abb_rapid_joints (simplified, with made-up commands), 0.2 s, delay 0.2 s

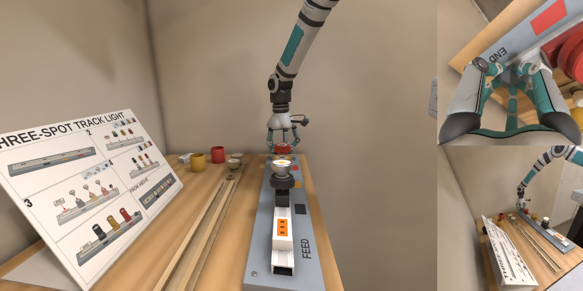R joints 41 54 85 -1 41 -53, 515 -397 50, -1 0 -100, 97 22 -1, 29, tips 0 -25 145, 20 -5 145, 6 20 145, -6 20 144, -22 -6 146. Torso joints 760. Base. Camera 314 497 318, 45 -86 -25, -89 -45 -8
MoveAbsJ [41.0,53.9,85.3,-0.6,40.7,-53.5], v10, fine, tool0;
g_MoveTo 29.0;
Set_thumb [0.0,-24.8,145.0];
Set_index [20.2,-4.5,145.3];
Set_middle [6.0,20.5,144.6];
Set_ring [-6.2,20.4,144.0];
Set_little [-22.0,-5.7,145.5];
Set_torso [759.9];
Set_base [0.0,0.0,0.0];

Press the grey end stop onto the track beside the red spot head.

MoveAbsJ [41.1,53.7,85.5,-0.2,40.8,-53.8], v10, fine, tool0;
g_MoveTo 30.7;
Set_thumb [0.0,-26.2,144.4];
Set_index [21.4,-4.8,145.0];
Set_middle [6.7,21.2,144.7];
Set_ring [-6.9,21.1,144.1];
Set_little [-23.6,-5.9,145.4];
Set_base [-0.1,0.1,0.0];
